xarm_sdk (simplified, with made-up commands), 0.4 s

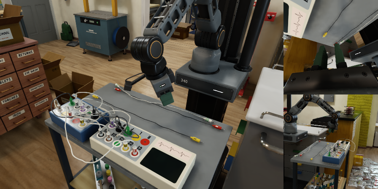R 519 33 1020, -28 25 -93, -68 -73 1, 21. Base. Camera 1004 283 1372, -69 -50 -53, -59 81 1
arm.set_servo_cartesian([519.2, 32.9, 1020.2, 179.2, 21.9, -43.5])
arm.set_gripper_position(191)
base.move(0.0, 0.0, 0.0)

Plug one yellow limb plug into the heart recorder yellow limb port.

arm.set_servo_cartesian([500.5, 71.6, 995.3, 179.6, 33.9, -56.1])
